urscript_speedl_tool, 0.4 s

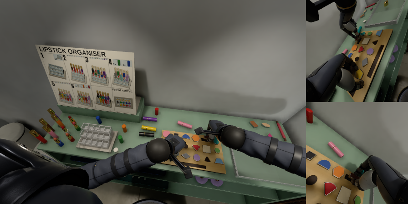R 262 602 313, 0 100 0, 20 0 98, 4, tips 15 32 125, 16 57 127, 6 44 65, -10 42 58, -22 41 53. L 98 611 234, 0 100 -1, -69 -1 -73, 24, tips 15 -20 124, 15 -74 125, 6 -44 74, -10 -40 66, -22 -39 59. Base. Camera 641, 0 75 66, 100 0 0

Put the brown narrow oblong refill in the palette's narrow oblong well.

speedl(in_tool([0.017, -0.015, 0.014, 0.00, 0.01, -0.06]), a=5) # right
rq_move(255) # right
set_thumb([0.000, 0.000, 0.000]) # right
set_index([0.000, 0.000, 0.000]) # right
set_middle([0.000, 0.000, 0.000]) # right
set_ring([0.000, 0.000, 0.000]) # right
set_little([0.000, 0.000, 0.000]) # right
speedl(in_tool([0.000, 0.000, 0.000, 0.00, 0.00, 0.00]), a=5) # left
rq_move(192) # left
set_thumb([0.000, 0.000, 0.000]) # left
set_index([0.000, 0.000, 0.000]) # left
set_middle([0.000, 0.000, 0.000]) # left
set_ring([0.000, 0.000, 0.000]) # left
set_little([0.000, 0.000, 0.000]) # left
set_base([0.000, 0.000, 0.000])
